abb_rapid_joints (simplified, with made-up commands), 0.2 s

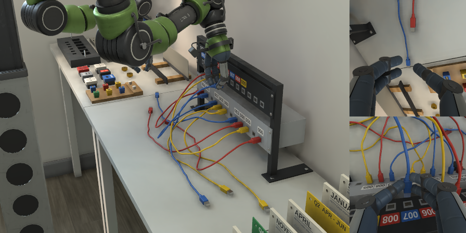R joints -32 8 93 -31 -112 -68, 463 -24 1005, 5 16 -99, -5 99 15, 7, tips 0 -13 145, 12 11 146, -12 12 147. L joints 23 -15 107 -21 -103 -51, 354 353 946, 31 -5 -95, -84 46 -29, 18, tips 0 18 145, 12 -17 146, -12 -17 146. Torso joints 834. Base. Camera -114 -1194 1527, 32 84 -43, 93 -37 -3
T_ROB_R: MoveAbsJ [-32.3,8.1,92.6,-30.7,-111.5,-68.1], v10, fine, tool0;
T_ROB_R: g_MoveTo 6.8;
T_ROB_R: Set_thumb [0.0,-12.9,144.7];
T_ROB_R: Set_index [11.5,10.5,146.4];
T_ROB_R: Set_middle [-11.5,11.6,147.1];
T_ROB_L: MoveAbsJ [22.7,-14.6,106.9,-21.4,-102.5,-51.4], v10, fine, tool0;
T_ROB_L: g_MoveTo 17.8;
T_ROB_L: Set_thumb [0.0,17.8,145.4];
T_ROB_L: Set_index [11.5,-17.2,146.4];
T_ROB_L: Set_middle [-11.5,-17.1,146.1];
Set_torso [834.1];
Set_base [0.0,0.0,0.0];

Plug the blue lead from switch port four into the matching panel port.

T_ROB_R: MoveAbsJ [-32.6,8.1,92.5,-32.7,-109.3,-70.2], v40, fine, tool0;
T_ROB_R: g_MoveTo 0.0;
T_ROB_R: Set_thumb [0.0,5.5,136.7];
T_ROB_R: Set_index [11.5,-3.0,140.5];
T_ROB_R: Set_middle [-11.5,-4.3,140.1];
T_ROB_L: g_MoveTo 17.9;
T_ROB_L: Set_thumb [0.0,18.2,145.2];
T_ROB_L: Set_index [11.5,-17.2,146.2];
T_ROB_L: Set_middle [-11.5,-17.9,146.5];
